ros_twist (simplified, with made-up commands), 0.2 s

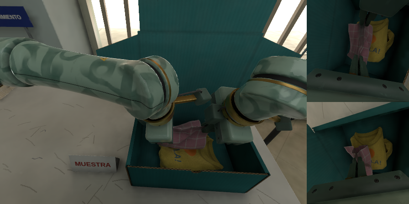R 466 -126 119, 37 17 -91, -92 -1 -38, 3. L 461 -21 118, 37 -22 -91, -93 0 -38, 3. Base. Head 3 42. Camera 220 4 428, 74 4 -67, 5 -100 0

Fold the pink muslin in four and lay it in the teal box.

right_twist: {linear: {x: -0.060, y: 0.003, z: -0.050}, angular: {x: 0.02, y: 0.34, z: -0.02}}
right_gripper: {position: 0.000}
left_twist: {linear: {x: -0.064, y: 0.002, z: -0.050}, angular: {x: 0.02, y: 0.33, z: 0.00}}
left_gripper: {position: 0.000}
cmd_vel: {linear: {x: 0.000, y: 0.000}, angular: {z: 0.00}}
head: {pan: 0.00, tilt: 0.00}
